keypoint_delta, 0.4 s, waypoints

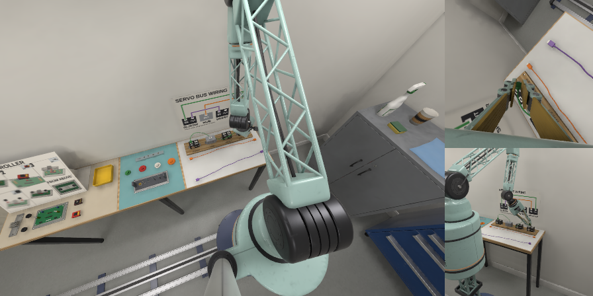R 189 828 672, 31 82 49, -43 58 -69, 15. Base. Head -17 58. Camera 968, 0 85 53, 100 0 0

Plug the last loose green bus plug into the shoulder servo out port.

R526498526439520495439495522 B500500500
